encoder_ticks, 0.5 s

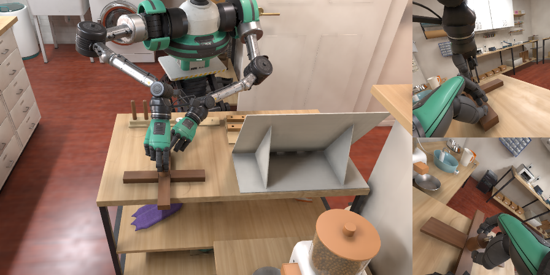R joints 116 62 -119 97 61 -61 73, 590 -354 69, -1 0 -100, 89 -46 -1, 38, tips 15 21 124, 23 73 126, 6 74 125, -10 40 63, -22 39 57. L joints 65 -6 -79 69 23 -26 62, 498 -323 38, 5 -62 -78, -76 49 -43, 4, tips 15 -38 124, 24 -57 125, 6 -57 125, -10 -40 66, -22 -39 59. Torso joints 230. Base. Camera 1337 -581 757, -71 35 -61, 42 91 3
3366,2749,693,3153,2739,1350,2882,38,15,21,124,23,73,126,6,74,125,-10,40,63,-22,39,57,2788,1980,1147,2832,2314,1757,2757,4,15,-38,124,24,-57,125,6,-57,125,-10,-40,66,-22,-39,59,230,0,0,2048

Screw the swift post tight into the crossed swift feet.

3304,2822,764,3046,3160,1566,1998,38,15,20,124,23,74,126,6,74,125,-10,40,65,-22,39,60,2783,1976,1143,2820,2312,1761,2755,20,9,-22,126,24,-56,125,6,-57,125,-10,-40,66,-21,-39,60,229,0,0,2048
